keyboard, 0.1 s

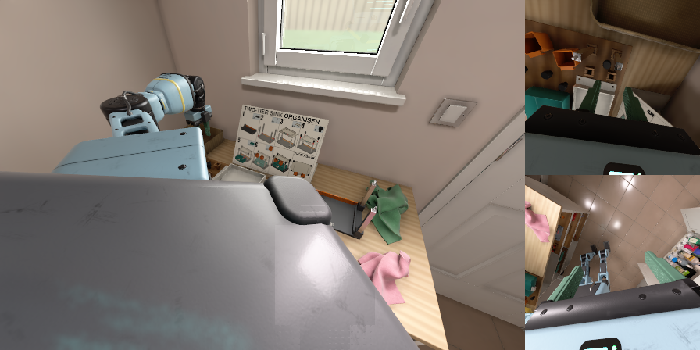R 346 126 -274, 0 100 1, 31 1 -95, 110. L -264 396 712, 1 100 -1, 43 0 90, 40. Base. Head 72 42. Camera 584, 0 67 75, 100 0 0

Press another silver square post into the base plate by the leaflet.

L> a8 w5
